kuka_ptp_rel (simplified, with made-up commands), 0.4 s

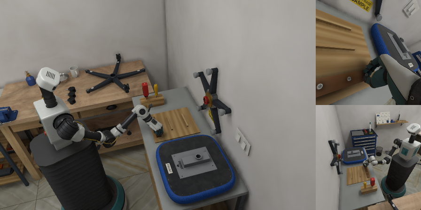R joints 38 -5 83 -37 -96 51, 570 -282 33, 0 0 -100, 50 -87 0, 6, tips 15 36 124, 24 57 126, 6 56 125, -10 41 66, -21 39 59. Torso joints 328. Base. Camera -69 -1362 1337, 40 66 -64, 82 -57 -7

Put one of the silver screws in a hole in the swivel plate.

PTP_REL {A1 0.03, A2 0.00, A3 -0.06, A4 0.00, A5 0.02, A6 0.02}
GRIP(0.0)
SET_thumb({thumb_x 0.0, thumb_y 2.9, thumb_z -0.9})
SET_index({index_x -0.1, index_y -0.7, index_z 0.1})
SET_middle({middle_x 0.0, middle_y -0.1, middle_z -0.1})
SET_ring({ring_x 0.0, ring_y -0.1, ring_z -1.9})
SET_little({little_x -0.2, little_y 1.1, little_z -1.5})
